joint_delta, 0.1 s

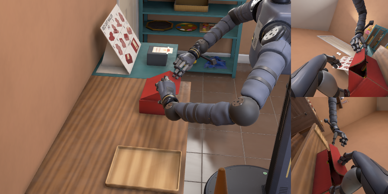R joints 31 61 -68 118 -50 3 74, 448 -91 904, 55 41 -72, 8 84 54, 70, tips 15 5 124, 24 89 126, 6 90 125, -10 40 66, -21 39 59. L joints 46 61 -77 97 4 38 31, 499 133 939, 47 -67 -57, 10 68 -72, 71, tips 15 -4 125, 24 -90 125, 6 -90 125, -10 -40 66, -21 -39 59. Torso joints 729. Base. Camera 361 1552 1763, 13 -85 -51, -99 -15 0

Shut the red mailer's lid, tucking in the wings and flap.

R688515281523534409522499t501500500i500499500m500499500r500500500l500500499 L566502450487456486596500t500500500i500500500m500500500r500500499l501499500
